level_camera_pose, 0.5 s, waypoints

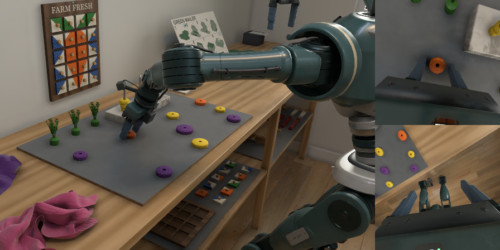R 341 223 1355, 0 100 0, 74 0 67, 110. L -148 537 1087, -37 91 20, 49 0 87, 54. Base. Camera 1366, 3 42 91, 100 -6 0
R585556589500600500574500567110 L463634522463591520549500587054 B500500500

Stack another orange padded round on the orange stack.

L463635522464591520548500588014
